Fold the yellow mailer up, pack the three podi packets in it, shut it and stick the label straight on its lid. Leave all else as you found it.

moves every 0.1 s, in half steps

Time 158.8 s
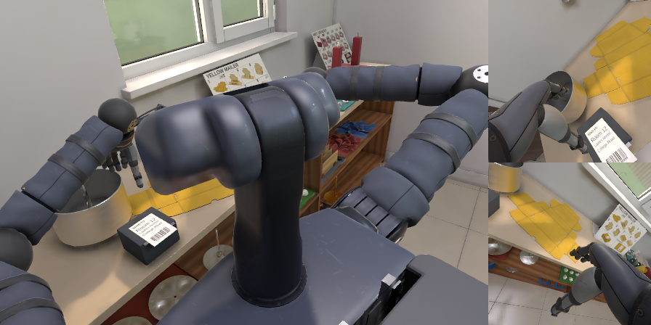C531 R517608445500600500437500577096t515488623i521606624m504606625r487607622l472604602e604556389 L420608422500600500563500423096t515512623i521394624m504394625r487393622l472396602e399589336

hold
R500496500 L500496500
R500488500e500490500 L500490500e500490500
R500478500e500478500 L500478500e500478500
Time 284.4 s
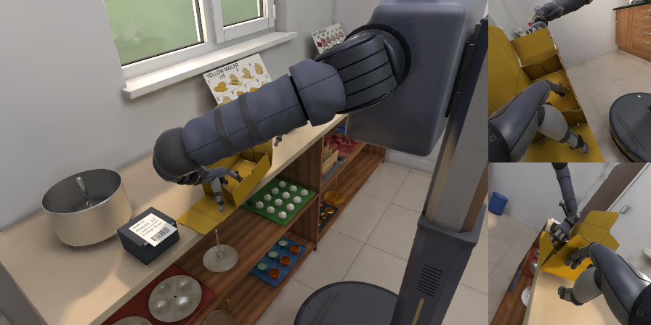C531 R516638508466588467431453445042t515519624i524575626m506576625r490541566l479539559e621600521 L481655455542591494443521420096t515512623i524394624m506394625r491460564l476462560e465572381

R484500487505492496500m501501500 Lr500500505l499499501
R492504493502496496500m501501500
Lr499500506
hold
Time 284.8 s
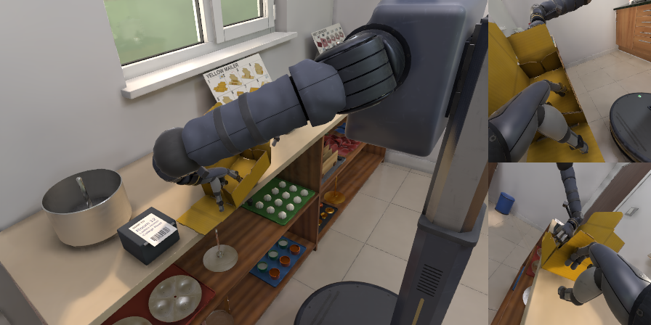C531 R514637506469589468434455440042t515519624i524575626m506575625r490541566l479539559e619600521 L480655455542591495444521420096t515512623i524394624m506394625r490461564l476462559e465572380

Lr499500507
Rm500501501 Lr500499507l499500502
hold
Lr500499508
hold
Lr500499508l500500501
R496504498501500498500
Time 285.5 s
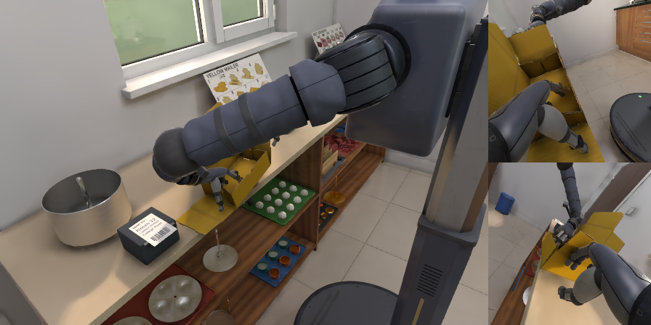C531 R514637506469589468434455440041t515519624i524575626m506575626r490541566l479539559e619600521 L480655454542591495444521420096t515512623i524394624m506394625r490461565l476462560e465572380

R501506503498504499500
R505508507496506500500m501501499 Lr500498507
R508508511496508500500
R509508512496508500500
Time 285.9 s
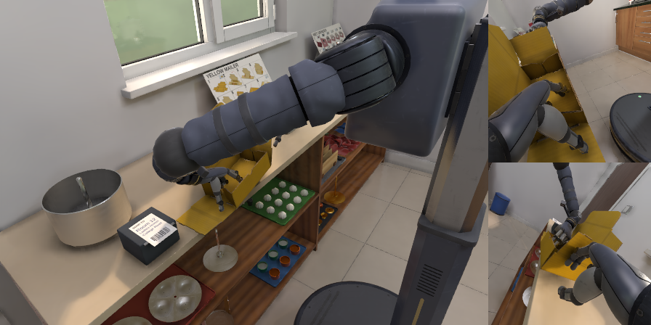C531 R516638508467588466431453444041t515519624i524575626m507574625r490541566l479539559e621600520 L480655455542591494443521420096t515512623i524394624m506394625r490460566l476462561e465572381

R509508512495508502500m500502500 Ll499501500
R509508512496508503500 Lr500500506
R509508512497508501500m500502500
R509508512495510502500
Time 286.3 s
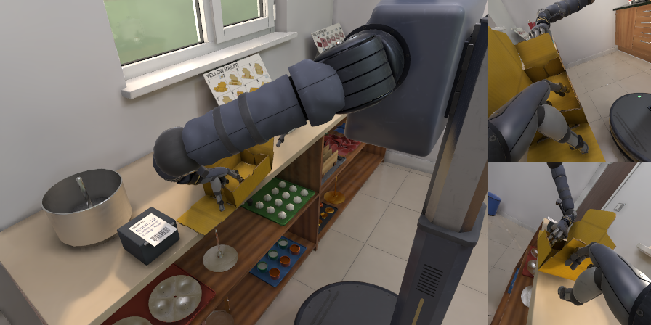C531 R518639510464587466429451450042t515519624i524575626m507575625r490541566l479539559e625601519 L481655455542590494443521420096t515512623i524394624m506394625r490459567l477462561e466573381

R509510512490508501500 Ll499500499
R513514514490508501500
R513514514490508501500m499501501
R514516512488508501500m499500501 Ll499500500
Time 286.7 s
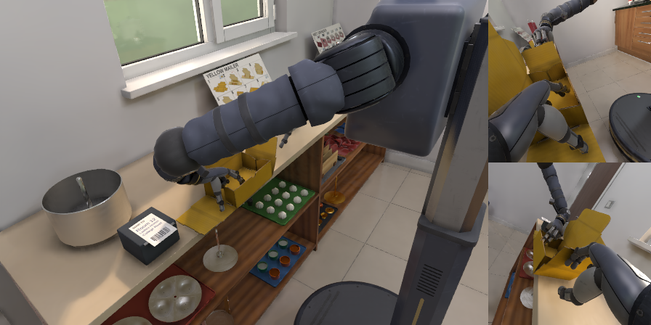C531 R521641513460584463427447458042t515519624i524575626m507576625r490541566l479539559e628602516 L481655455542590494443521421096t515512623i524394624m506394625r490459568l477462560e466573382

R511514513487508502500 Lr501501503
R513510518m500499500
R512492532504496497500e503482520 Lr500502502
R513474543514488496500 Lr500502502
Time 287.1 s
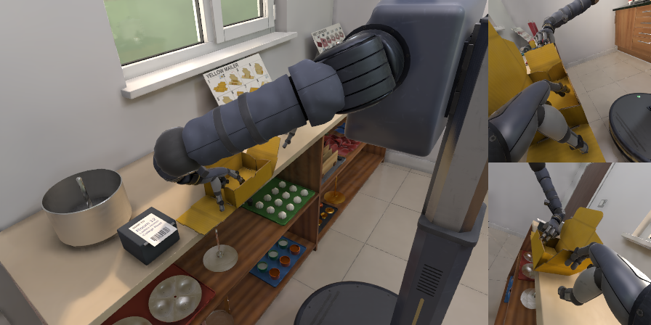C531 R525642517459581459426444463042t515519624i524575626m506576626r490541566l479539559e630602517 L481655455542590494443521421096t515512623i524394624m506394625r491459568l478462560e466573382

R505456546521482495500m500499500 Lr500502501
R490450531522480496500 Lr500502501
R453456502522478498500 Lr500502500
R423474474517480498500
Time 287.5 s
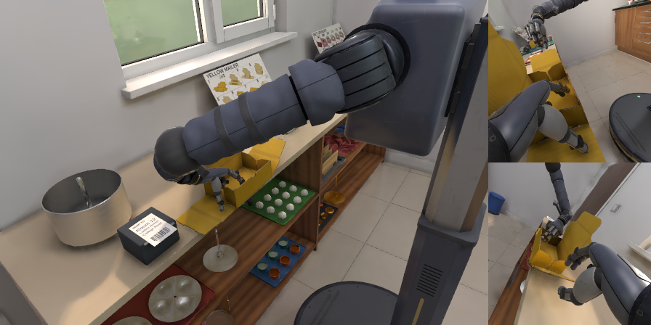C531 R524634525465587466431452447041t515519624i524575626m506575626r490541566l479539559e624596525 L481655455542590494443521421096t515512623i524394624m506394625r490460567l478462559e466573382

R411490459510486499500
R424502456 Ll499501501
R457504474
R488502493502500501500 Ll498501502
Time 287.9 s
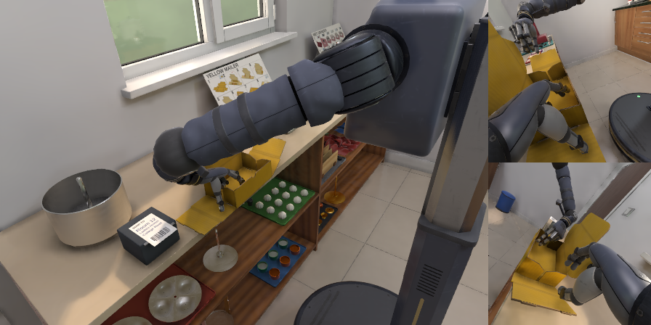C531 R507632516469590469435456438041t515519624i524575626m506575626r490541566l479539559e610598524 L481656455542590494443521421096t515512623i524394624m506394625r490461565l478462559e466573382

Ll498500502
hold
hold
Lr500500502
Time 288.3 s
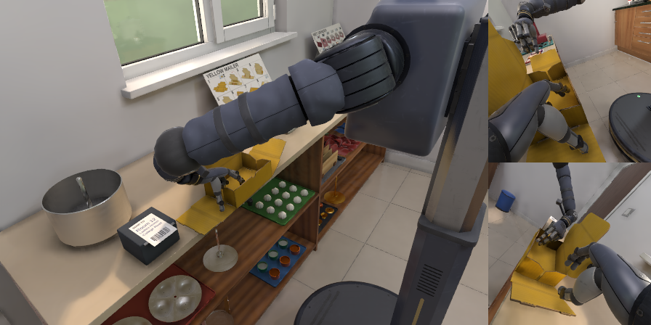C531 R508632516468590470436456437041t515519624i524575626m506575626r490541566l479539559e610598524 L481655455542590493443521421096t515512623i524394624m506394625r490461565l478462560e466573382

R496500500
R488500505 Ll498500501
R475500512500502500500
R468502517
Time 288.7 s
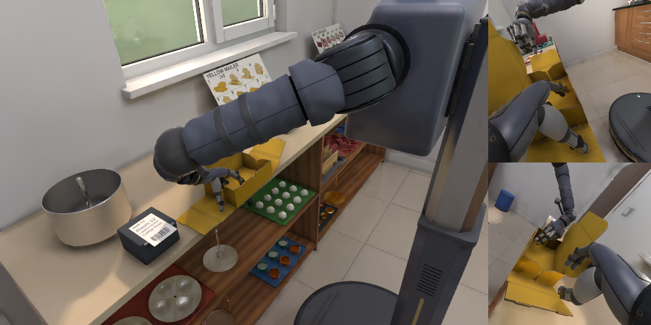C531 R505632518468590470435456438041t515519624i524575626m506575626r490541566l479539559e607597524 L481656455542590493443521421096t515512623i524394624m506394625r490460565l478462560e466573382

R467502519 Lr500500503l498500501
R469502520
R469502520
R469502520
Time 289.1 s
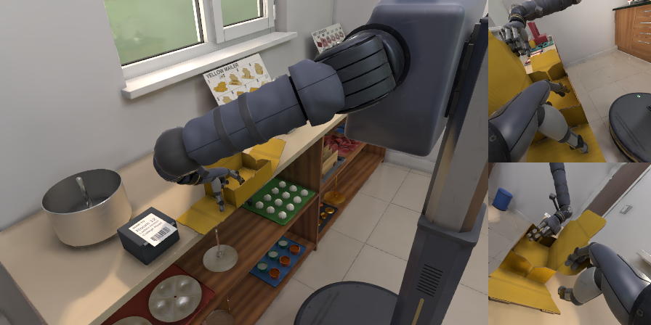C531 R499632522468590470435456438041t515519624i524575626m506575626r490541566l479539559e599596524 L481655455542590494443521421096t515512623i524394624m506394625r490460566l478461560e466573382

R470502518
R469502520m500501499
R469504520
R476504514 Lr499500502
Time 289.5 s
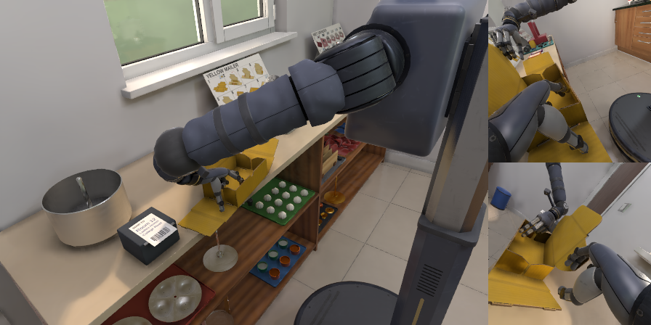C531 R493633526468590470435456438041t515519624i524575626m507575625r490541566l479539559e591594524 L481656455542590494443521421096t515512623i523394624m506394625r490460566l477461560e466573381

hold
hold
Rm499500501
R519498490e535504507
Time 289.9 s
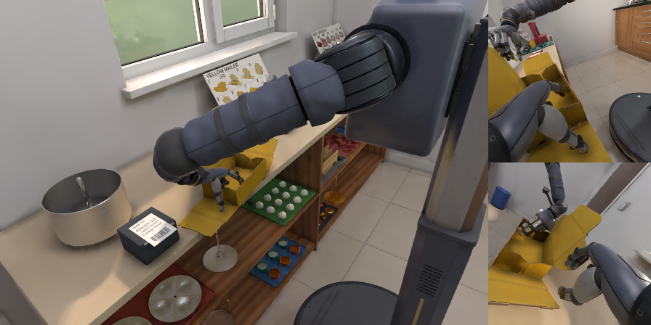C531 R492633526468590470435456438042t515519624i524575626m507575625r490541566l479539559e589593524 L481656455542590494443521420096t515512623i523394624m506394625r489460566l477461560e466573381

R549496472498502499500 Li501501500r501501503
R573496467
R581494473
R584494491 Li501501501
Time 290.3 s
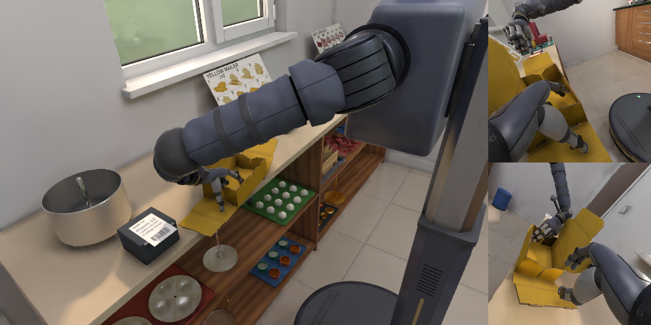C531 R506631521468590470435456439042t515519624i524575626m506575626r490541566l479539559e608596525 L481656455542590494443521420096t515512623i523394624m506394625r490460566l477461560e466573381

R587492511 Li501502501r500500503
R565494515 Ll499501500
R526498507
Li501502500
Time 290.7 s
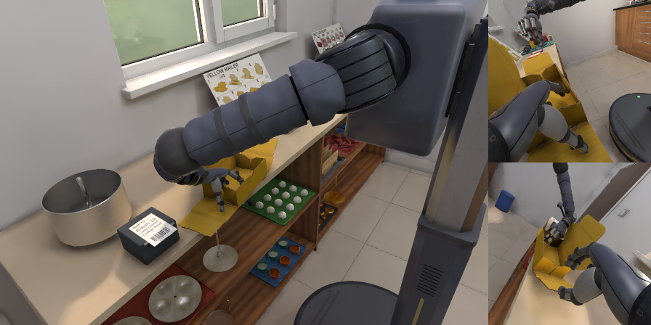C531 R520630522467590470435456439042t515519624i524575626m506575626r490541566l479539559e621595526 L481656455542590494443521420096t515512623i523395624m506394625r490460566l478462560e466573382

Li501502500
Li502503501
Li501506502
R492500493500502500500 Li501507503
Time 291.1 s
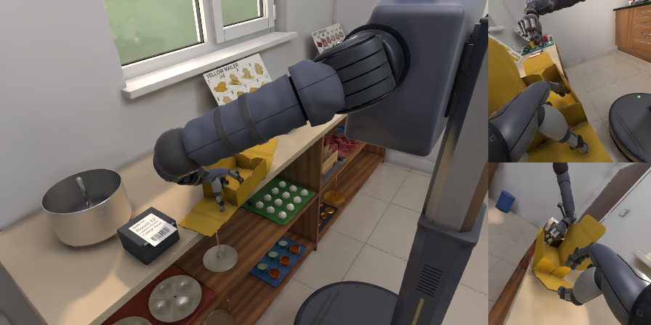C531 R519630522468590469435456439042t515519624i524575626m506575626r490541566l479539559e621595526 L481656455542590494443521420096t515512623i523397625m506394625r490460566l478462560e466573381

R469492469496512503500e501506494 Li501506502
R449482447490520506500e498514487
R441476436489522508500 Li502502500
R439476435489524508500 Li502500500
